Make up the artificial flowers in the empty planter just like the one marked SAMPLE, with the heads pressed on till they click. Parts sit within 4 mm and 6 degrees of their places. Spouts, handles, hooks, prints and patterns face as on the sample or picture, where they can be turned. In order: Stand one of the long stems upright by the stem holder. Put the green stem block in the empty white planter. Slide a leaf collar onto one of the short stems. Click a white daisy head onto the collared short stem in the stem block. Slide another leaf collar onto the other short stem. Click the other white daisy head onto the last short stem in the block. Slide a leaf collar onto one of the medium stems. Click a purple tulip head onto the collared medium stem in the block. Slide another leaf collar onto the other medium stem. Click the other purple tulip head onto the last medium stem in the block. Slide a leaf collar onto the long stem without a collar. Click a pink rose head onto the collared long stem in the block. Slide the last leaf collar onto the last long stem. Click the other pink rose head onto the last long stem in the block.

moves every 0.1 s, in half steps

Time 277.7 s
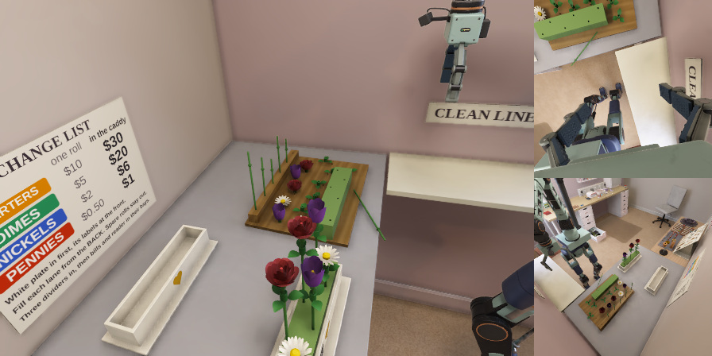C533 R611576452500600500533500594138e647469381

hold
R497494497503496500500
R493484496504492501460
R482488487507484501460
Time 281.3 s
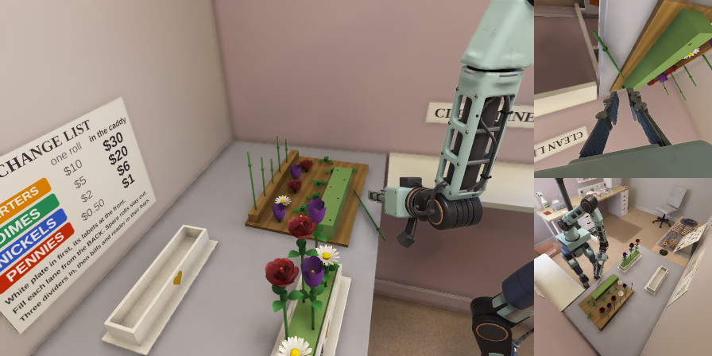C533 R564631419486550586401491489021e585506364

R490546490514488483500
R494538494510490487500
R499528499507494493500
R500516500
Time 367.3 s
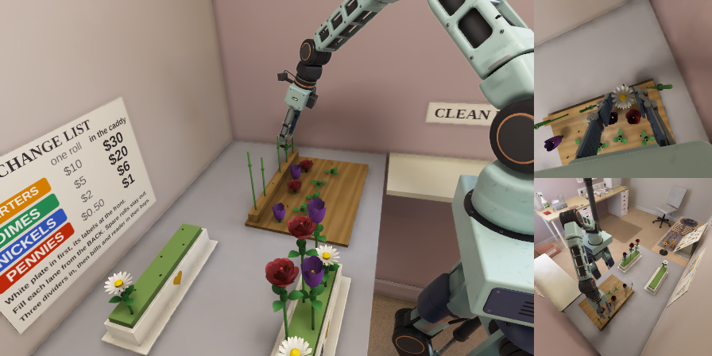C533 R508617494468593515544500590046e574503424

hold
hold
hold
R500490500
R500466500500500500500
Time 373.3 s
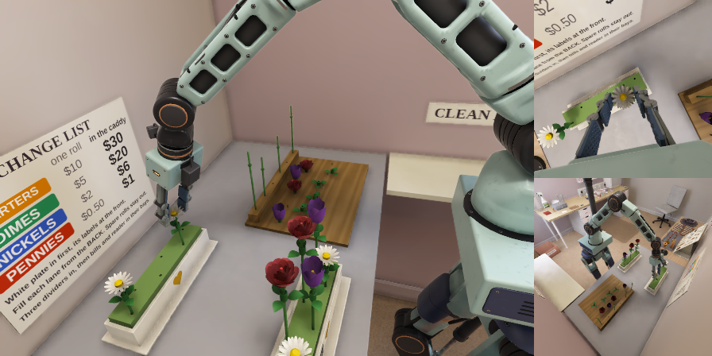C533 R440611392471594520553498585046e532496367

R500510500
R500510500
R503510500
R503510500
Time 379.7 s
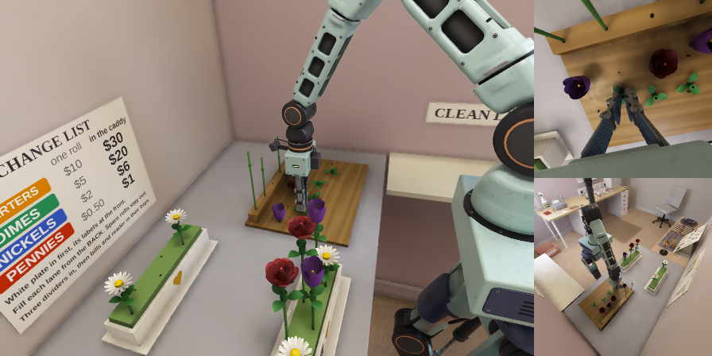C533 R515644435500600500534500594010e553499409

R500484500
R499464501500504500500
R496438501500514500500
R489422503500522500500
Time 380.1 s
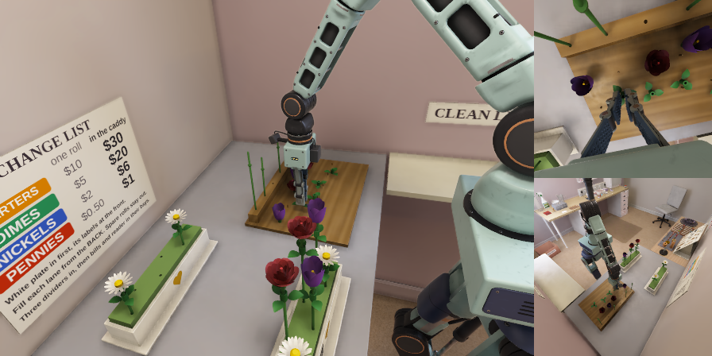C533 R515637435500600500539500592010e556495406

R480414505500530500500
R473416510499534499500
R469424511499536499500
R466430511500536500500
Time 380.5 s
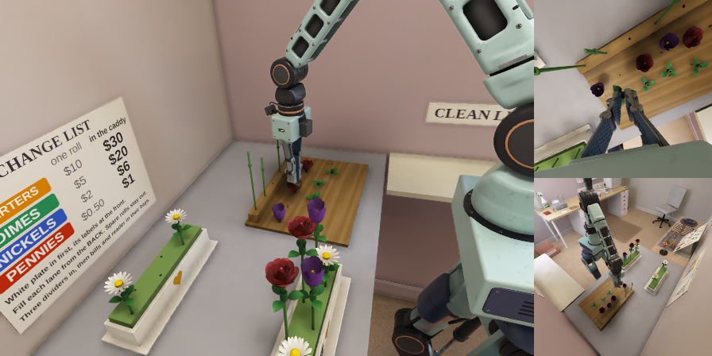C533 R510619437501600500560500580010e559488398

R463434511500536500500
R460434514500536500500
R456438515500536500500
R452440517500536500500
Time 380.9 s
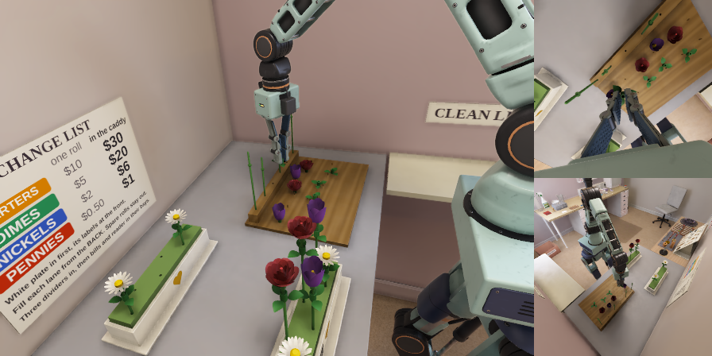C533 R501605440501600500579499561010e557486394

R443440519500534500500
R440450522500532500500
R446480519500528500500
R457510514500520500500
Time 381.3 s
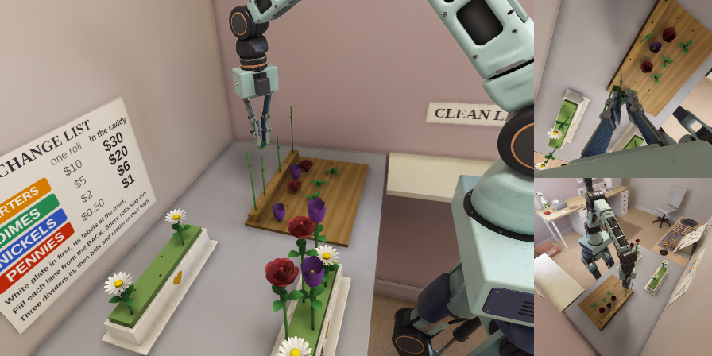C533 R489595445501600499592499540010e551490394

R476524510501510501500
R491522503501504501500
R500514500
hold
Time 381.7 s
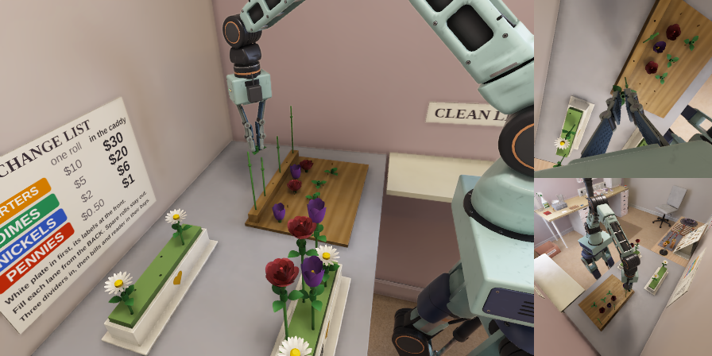C533 R486599446501600500594499535010e548493396

hold
hold
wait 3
R503502500
R506504500
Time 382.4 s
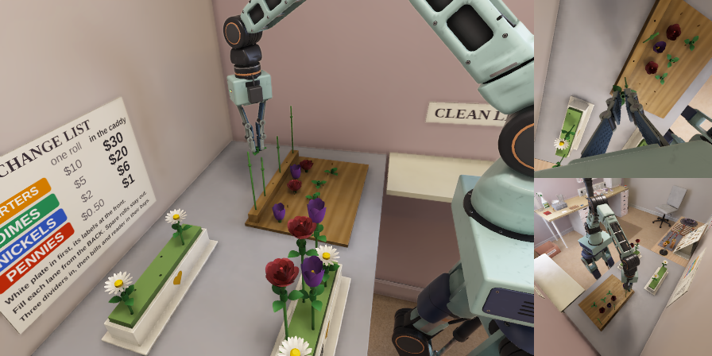C533 R487599446501600500594499535010e548493396

R508506500
R508506500
R507506501
R506508500
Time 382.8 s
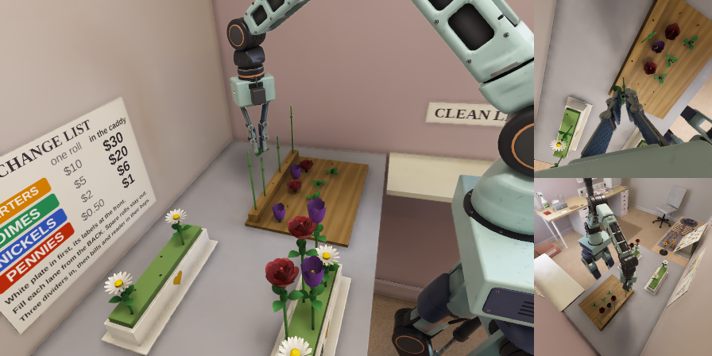C533 R488601446501600500594499535010e549493396

R506508500
R503508500
R503506500
R503506500
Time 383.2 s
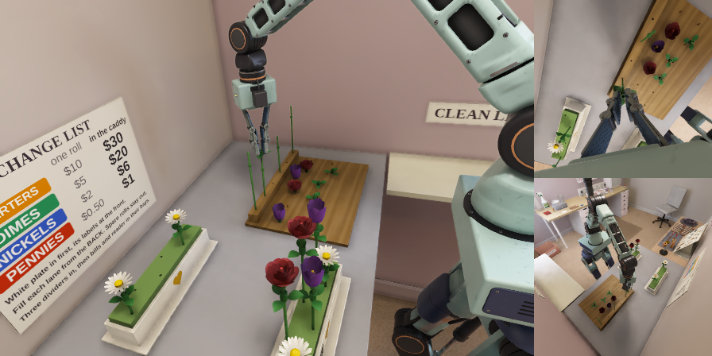C533 R489602446501600500594499535010e549493396

R501506501
R500510500
R500512500
R500512500e503502509
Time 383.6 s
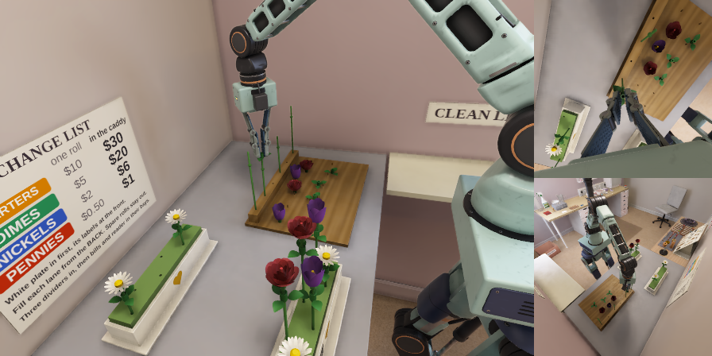C533 R489604446501600500594499535010e548493396

R500510500
R499512501
R499512501
R499512501
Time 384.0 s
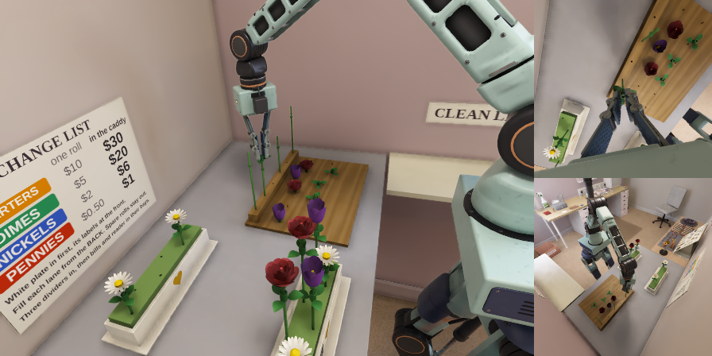C533 R489606446501600500594499535010e548494398

R500514500
R500514500
R499512501
R499512501
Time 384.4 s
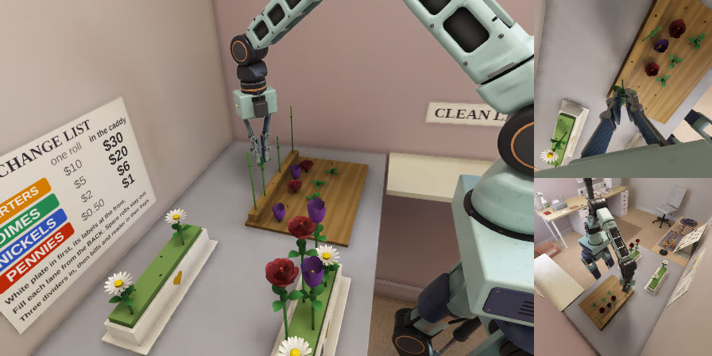C533 R489609446501600500594499535010e548495398

R499512501
R499512501
R499512501
R500512503
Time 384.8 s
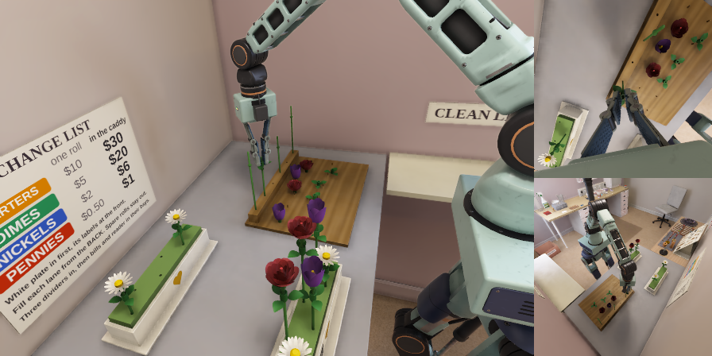C533 R489611447501600500594499535010e547496399

R501512501
R500512500
R499512501
R499512501
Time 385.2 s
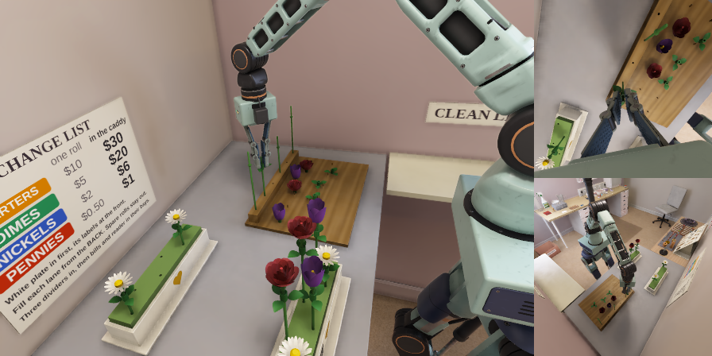C533 R488613447501600500594499535010e546497400

R500512500
hold
hold
R500506500
R500502500500500500510
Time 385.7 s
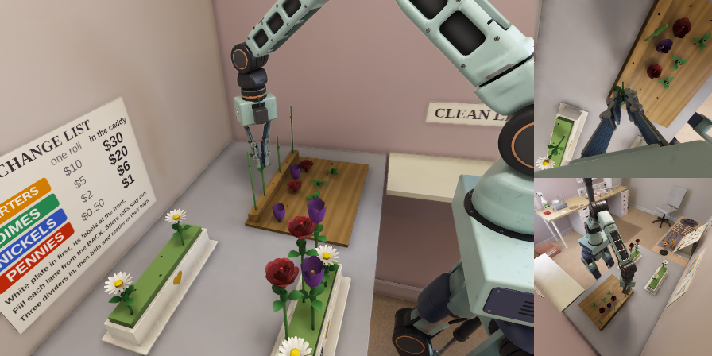C533 R488613447501600500594499535010e546497400

R500500500500500500509
hold
hold
hold
hold
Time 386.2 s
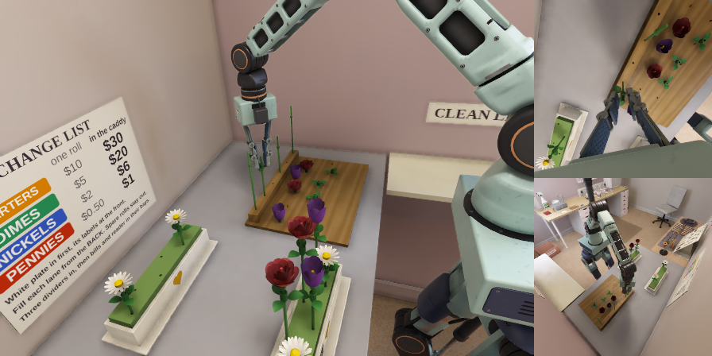C533 R488613447501600500594499535019e546497400

R500484500
R501464499
R504446499503502500500
R513442499504504499526
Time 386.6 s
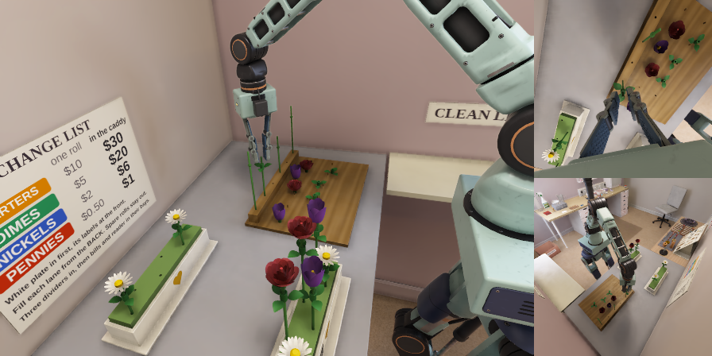C533 R489606447501600501594499535019e548494397

R544456496510512499500
R574478489517520500500
R577510470523526500500
R558538454524528502500
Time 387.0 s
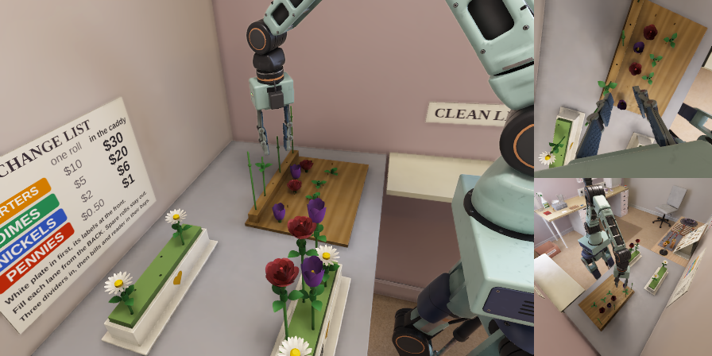C533 R502602443501599512598496521045e556483387

R527556445524526502500
R503564441525526503500
R484568438525526503500
R472566443523524503500
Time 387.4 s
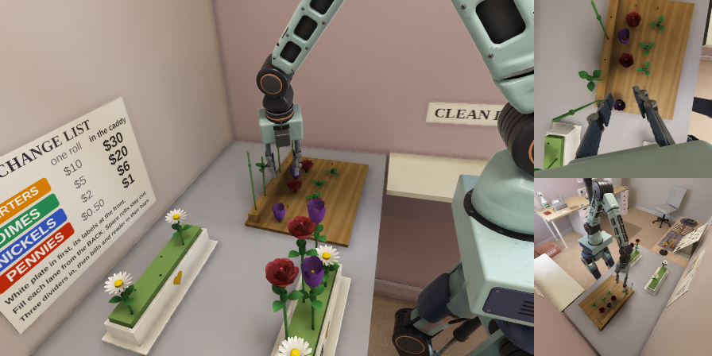C533 R504615431503595530600496501045e548483372

R472562454518520504500
R478554469514514506500
R487540484507508504500
R494526494504504501500
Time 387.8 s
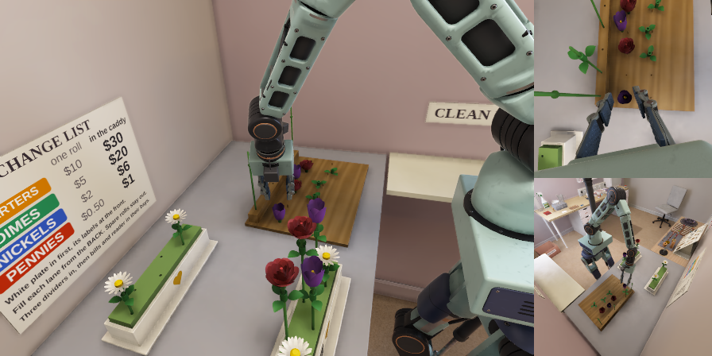C533 R499626424505592540599499490045e535492361

R500512500
hold
hold
hold
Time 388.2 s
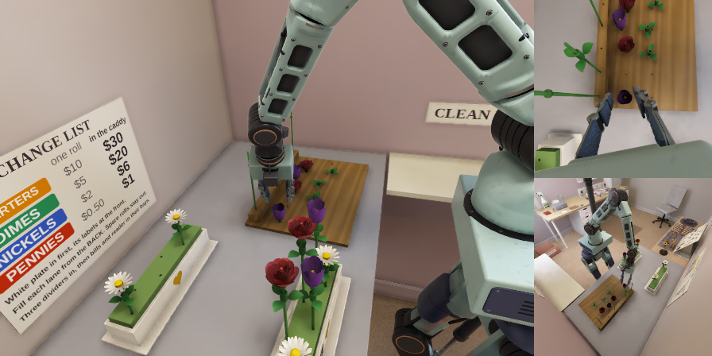C533 R499628424505591541599500489045e534493360

hold
R500510500
R500522500
R500530500
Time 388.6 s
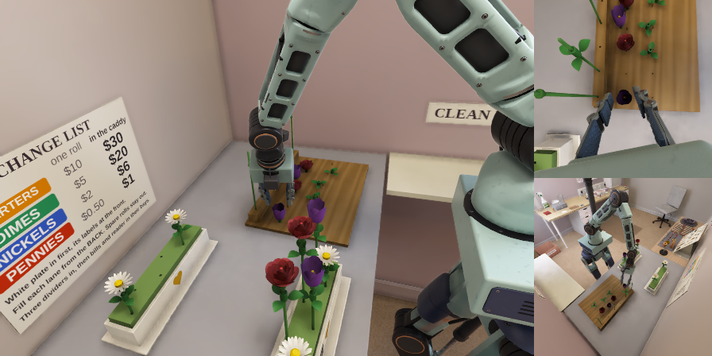C533 R499631424505591541599499489045e532495360

R500534500
R500534500
R500532500
R500526500
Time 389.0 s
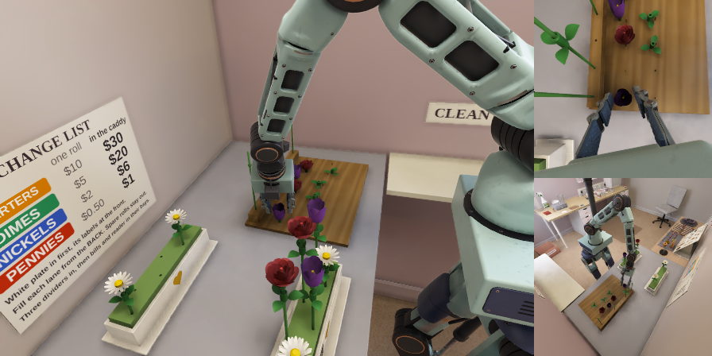C533 R499638424505591541599499489045e528500360

R500520500
hold
hold
R501500499
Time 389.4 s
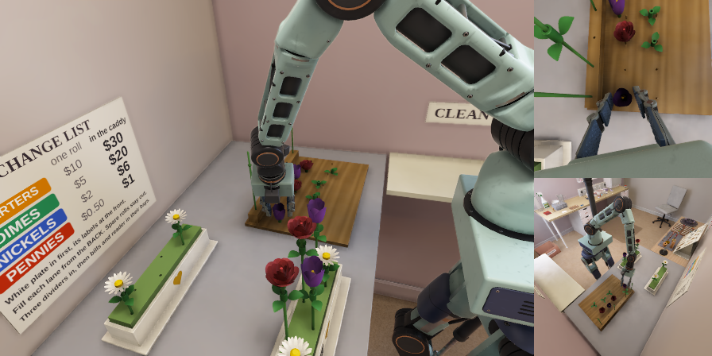C533 R499640424505591541599500489045e526502360

R501500499500500500467
hold
hold
hold
hold
